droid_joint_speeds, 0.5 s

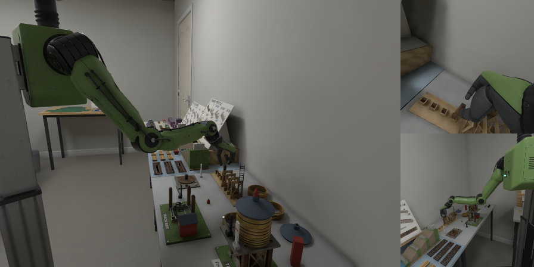R joints 28 14 68 -59 30, 651 -302 113, 10 9 -99, 86 -51 4, 13, tips 15 27 124, 15 66 125, 6 44 74, -10 40 66. Torso joints 830. Base. Camera -147 -915 524, 69 68 -26, 71 -70 3

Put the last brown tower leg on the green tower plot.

[0.00, -0.01, -0.20, 0.20, 0.01, 0.85, 0.000, 0.000, 0.000, 0.000, 0.000, 0.000, 0.000, 0.000, 0.000, 0.000, 0.000, 0.000, 0.000, 0.000, 0.000, 0.000]
